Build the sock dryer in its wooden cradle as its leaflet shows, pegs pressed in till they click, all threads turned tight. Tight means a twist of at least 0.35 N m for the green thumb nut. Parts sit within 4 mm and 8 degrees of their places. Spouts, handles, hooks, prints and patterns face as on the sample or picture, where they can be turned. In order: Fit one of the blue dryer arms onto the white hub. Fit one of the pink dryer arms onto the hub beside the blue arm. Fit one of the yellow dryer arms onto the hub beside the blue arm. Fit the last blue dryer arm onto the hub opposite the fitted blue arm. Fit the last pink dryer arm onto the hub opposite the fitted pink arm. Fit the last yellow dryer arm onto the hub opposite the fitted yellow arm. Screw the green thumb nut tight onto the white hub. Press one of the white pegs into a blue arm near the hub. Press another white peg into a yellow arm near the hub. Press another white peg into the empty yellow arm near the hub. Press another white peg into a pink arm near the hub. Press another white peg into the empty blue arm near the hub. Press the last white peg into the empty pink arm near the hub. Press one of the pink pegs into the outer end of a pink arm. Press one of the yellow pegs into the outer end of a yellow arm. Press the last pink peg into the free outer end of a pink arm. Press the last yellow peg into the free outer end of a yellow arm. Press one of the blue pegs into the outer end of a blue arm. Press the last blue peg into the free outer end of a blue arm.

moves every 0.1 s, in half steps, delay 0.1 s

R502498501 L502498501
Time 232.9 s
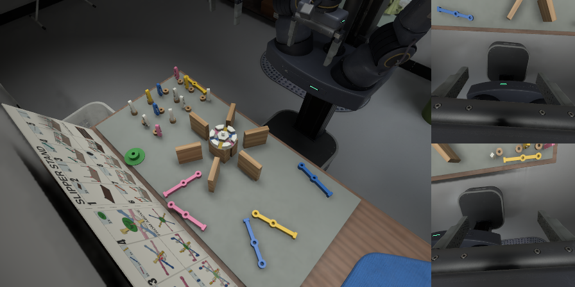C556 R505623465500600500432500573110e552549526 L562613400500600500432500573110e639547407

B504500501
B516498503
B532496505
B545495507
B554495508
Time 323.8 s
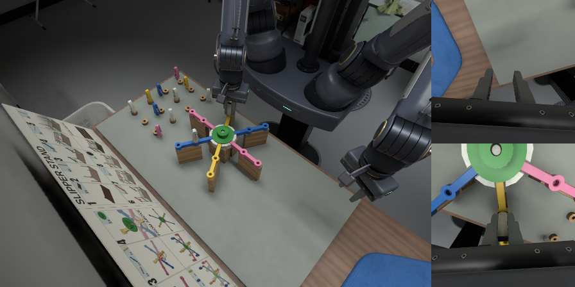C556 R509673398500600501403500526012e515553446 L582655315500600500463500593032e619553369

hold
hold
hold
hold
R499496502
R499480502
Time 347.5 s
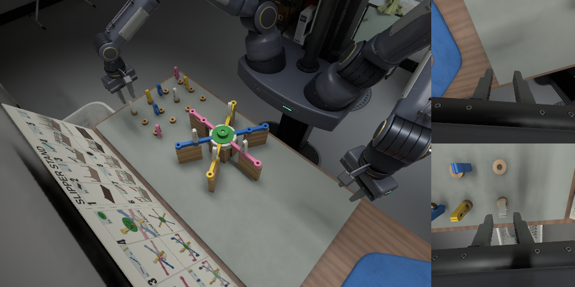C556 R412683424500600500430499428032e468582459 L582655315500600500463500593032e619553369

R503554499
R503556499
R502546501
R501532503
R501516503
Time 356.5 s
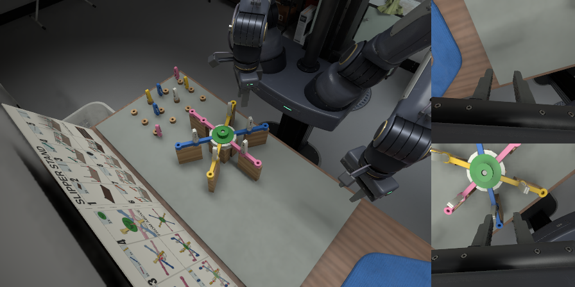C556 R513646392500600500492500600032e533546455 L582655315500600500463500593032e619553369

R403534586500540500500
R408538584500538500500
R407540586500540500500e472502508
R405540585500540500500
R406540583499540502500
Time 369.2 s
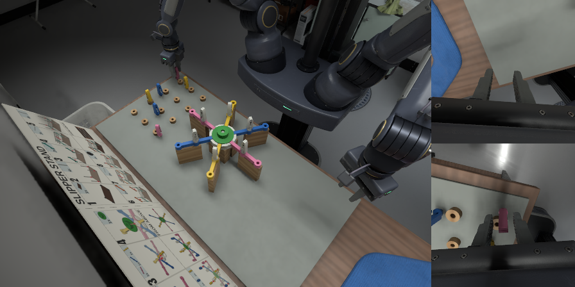C556 R452695475500600500545500589032e482564468 L581655315500600500463500593032e619553369

R501516503
hold
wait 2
R502498501500500500468
hold
hold
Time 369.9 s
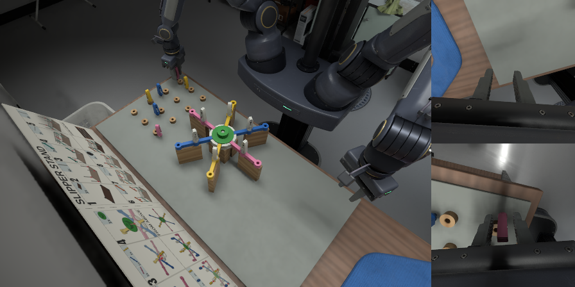C556 R452697475500600500545500589032e481566468 L582655315500600500463500593032e619553369

hold
hold
hold
R500490500
R500472500
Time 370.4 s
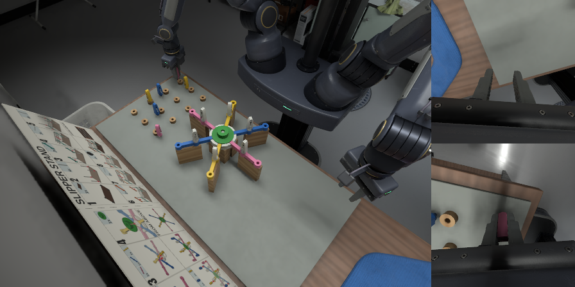C556 R452697475500600500545500589012e481565468 L581655315500600500463500593032e619553369

R502446492500502500500
R509422478500504500500
R517414453500508500500
R525416428500510500500
R529428409500512500500
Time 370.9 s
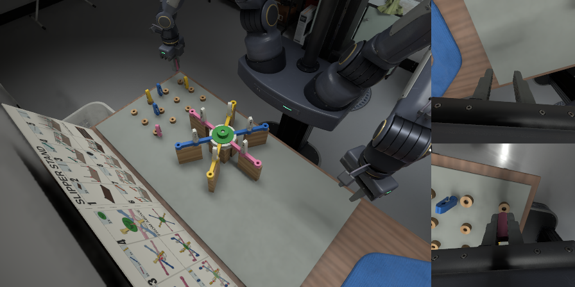C556 R455678466500600500549500587012e498554467 L582655315500600500463500593032e619553369

R534442395500512500500
R536454390500512500500
R537460386500514500500e554490450
R537462384500514500500
R537464384498514499500
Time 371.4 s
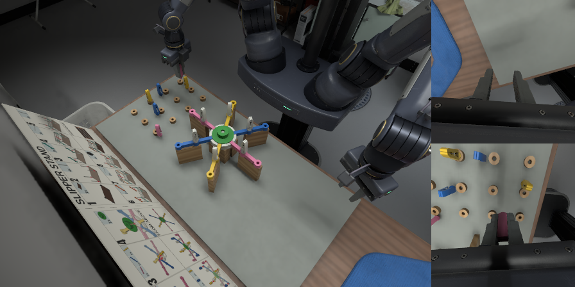C556 R464666437499600501559500581012e514549456 L582655315500600500463500593032e619553369

R539468385498514499500
R537476386498514499500
R534488393498512499500
R531502403498510499500
R522516431500508500500
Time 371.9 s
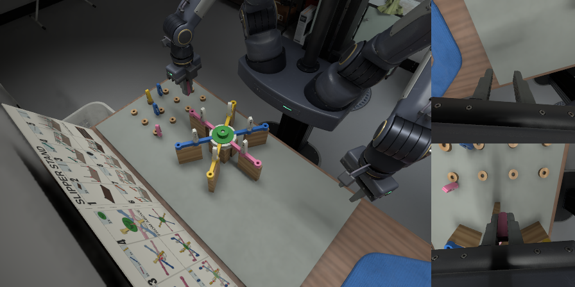C556 R474661408500600500568500573012e523552442 L582655315500600500463500593032e619553369

R512528464
R506528487498502499500
hold
hold
hold
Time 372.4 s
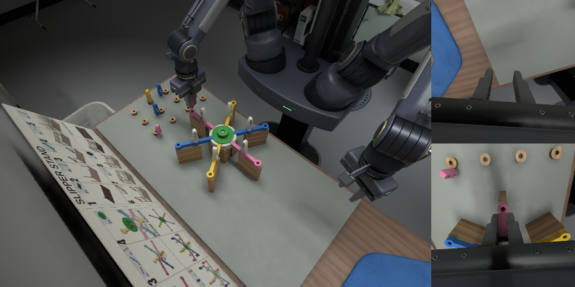C556 R476666403500600500570500572012e523555437 L582655315500600500463500593032e619553369

hold
hold
R499500504
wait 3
R499510502500502500500
R499522504
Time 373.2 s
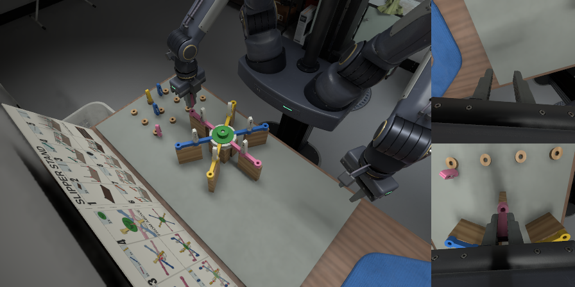C556 R475666403500600500570500572012e523555436 L582655315500600500463500593032e619553369

R499526504
R499522502
R501518503
R501516503
R499518504
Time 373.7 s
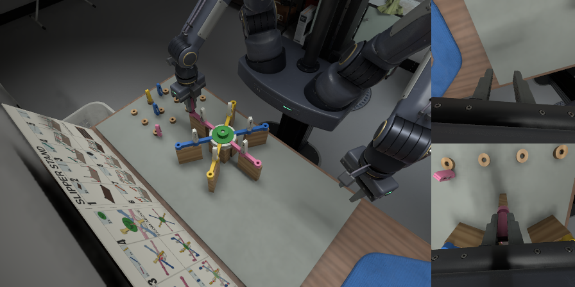C556 R475672403500600500570500571012e521557433 L582655315500600500463500593032e619553369

R499522504
R499524504
R499524504
R499514504
R501502504
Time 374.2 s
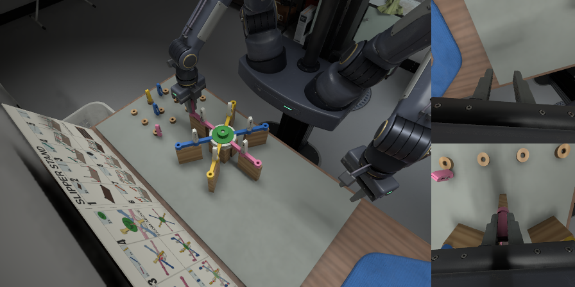C556 R475673403500600500570500571012e520558433 L582655315499600500463500593032e619553369

R501500504
hold
hold
hold
R499500504502500501520
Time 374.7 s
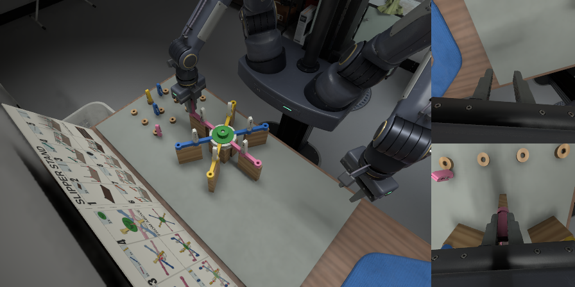C556 R475673403500600500570500571012e520558433 L582655315500600500463500593032e619553369

hold
hold
hold
hold
hold
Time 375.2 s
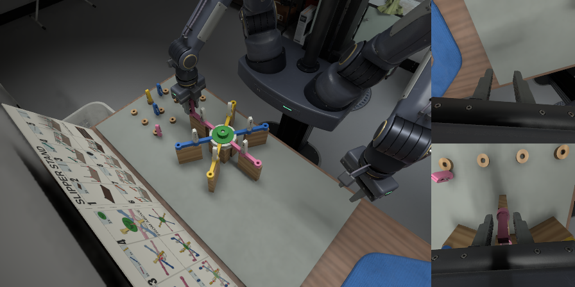C556 R475673403500600500570500571032e521558433 L582655315500600500463500593032e619553369

R502494501
R502478501
R499454502
R499420504
R493400510
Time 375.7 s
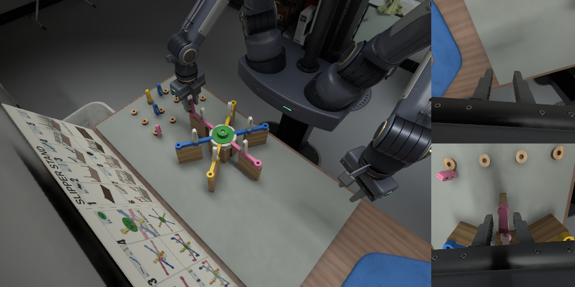C556 R475664403500600500570500571032e524554438 L582655315500600500463500593032e619553369

R457418535
R421454563e467492531
R396496580500500500500e443508513
R393520583
R393534583
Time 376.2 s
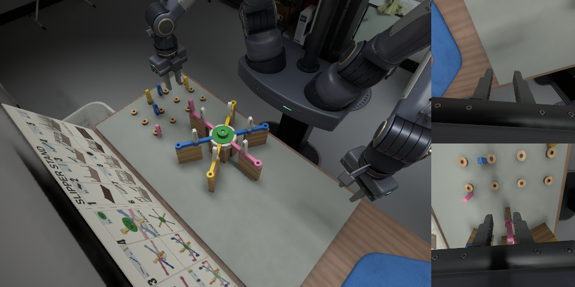C556 R455655418500600500570500571032e515553445 L582655315500600500463500593032e619553369

R398540581
R401552577
R409564574
R426576560
R445580545
